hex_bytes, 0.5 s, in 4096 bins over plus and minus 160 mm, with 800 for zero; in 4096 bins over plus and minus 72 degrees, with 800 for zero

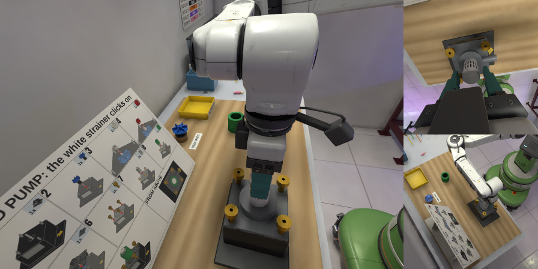R 80 304 237, 0 100 0, 29 0 96, 56. Base. Camera 494, -6 63 77, 100 10 0

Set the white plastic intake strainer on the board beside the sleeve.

8048008A7800800800BA5800800800
